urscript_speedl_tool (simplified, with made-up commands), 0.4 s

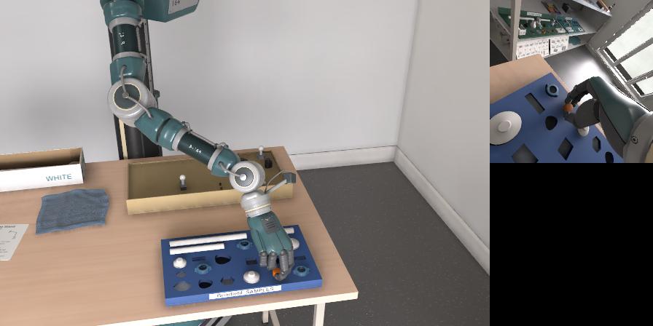R 71 821 960, 1 100 0, 50 0 -87, 13, tips 15 32 124, 24 60 125, 6 61 125, -11 43 56, -22 42 51. Base. Camera 1600, 0 49 87, 100 0 0

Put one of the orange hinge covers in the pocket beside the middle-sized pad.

speedl(in_tool([0.000, 0.000, 0.000, 0.00, 0.00, 0.00]), a=5)
rq_move(202)
set_thumb([-0.001, -0.018, 0.003])
set_index([0.001, 0.015, 0.002])
set_middle([0.000, 0.015, 0.002])
set_ring([0.000, 0.000, 0.000])
set_little([0.000, 0.000, 0.000])
set_base([0.000, 0.000, 0.000])
